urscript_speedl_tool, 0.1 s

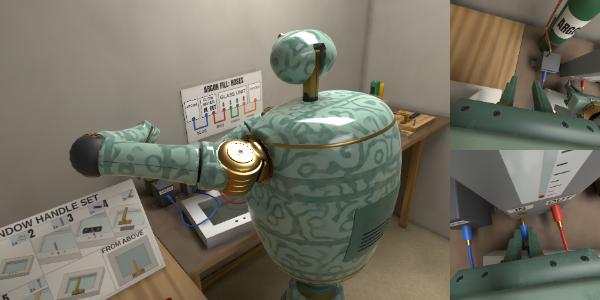R -181 698 1116, -29 87 40, 81 0 59, 14. L -337 525 969, -29 86 41, 81 -1 58, 30. Base. Camera 749, -4 43 90, 100 9 0

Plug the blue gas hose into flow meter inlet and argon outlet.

speedl(in_tool([0.017, 0.016, 0.000, 0.00, 0.00, 0.00]), a=5) # right
rq_move(255) # right
speedl(in_tool([0.000, 0.000, 0.000, 0.00, 0.00, 0.00]), a=5) # left
rq_move(186) # left
set_base([0.000, 0.000, 0.00])
